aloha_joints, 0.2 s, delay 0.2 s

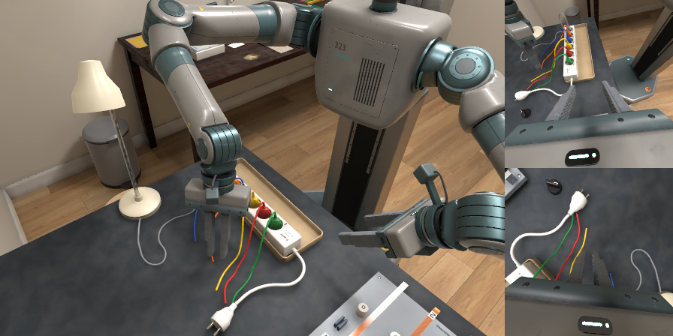R joints 104 14 -115 93 92 -57 -132, 667 15 52, 22 13 -97, 52 -86 0, 18. L joints 45 54 -25 115 -69 96 -47, 482 243 151, -13 -66 -74, -98 20 0, 66. Torso joints 600. Camera 953 383 708, -55 -51 -66, -68 73 0
[0.785, 0.949, -0.433, 2.003, -1.200, 1.680, -0.828, 0.51, 1.814, 0.239, -2.015, 1.616, 1.598, -1.001, -2.310, 0.14, 0.600]

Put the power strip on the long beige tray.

[0.784, 0.950, -0.432, 2.001, -1.200, 1.681, -0.830, 0.51, 1.774, 0.374, -2.037, 1.719, 1.552, -0.953, -2.517, 0.14, 0.600]
